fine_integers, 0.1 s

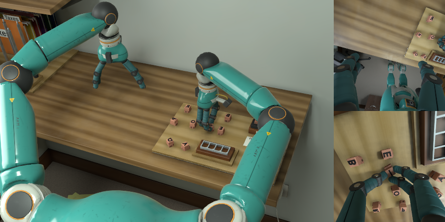R 603 -129 919, -3 0 -100, -92 40 3, 5, tips 0 -12 143, 12 15 146, -12 5 143. L 556 142 1106, 0 0 -100, 0 -100 0, 126, tips 0 75 145, 12 -74 147, -12 -74 147. Camera -449 -288 1867, 74 21 -64, 20 -98 -9
60313,-12910,91895,17080,-26057,-299,491,0,-1202,14340,1152,1501,14634,-1151,498,14278,55581,14188,110649,31414,15,14,12610,0,7514,14545,1151,-7404,14655,-1152,-7404,14655

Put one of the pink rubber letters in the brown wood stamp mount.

60236,-12851,93795,17306,-25906,-296,0,0,-143,13866,1152,1,14034,-1152,267,14198,55577,14193,110653,31413,17,15,12610,0,7514,14545,1152,-7404,14655,-1151,-7404,14655
